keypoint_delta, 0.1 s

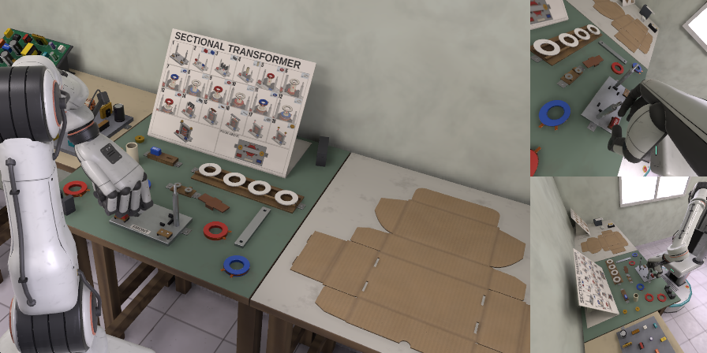R -282 861 1042, -13 99 6, 89 14 -43, 11, tips 24 44 154, 25 90 156, 9 62 105, -14 57 93, -31 55 85. Base. Camera 899, 3 58 81, 100 -5 0

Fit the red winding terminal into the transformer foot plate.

R510499495475492512482500509t500499500i500501500m500500500r500500499l500500500 B500500500
